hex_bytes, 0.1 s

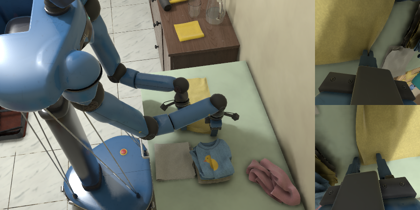R 202 1359 829, 0 100 3, 0 -3 100, 45. L 62 1354 842, 5 91 -40, 7 -41 -91, 3. Base. Camera 2172, -4 81 58, 100 5 0

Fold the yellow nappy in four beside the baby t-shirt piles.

7FE80A8027FB7FA7F59FD800800800800800800FFF800800800
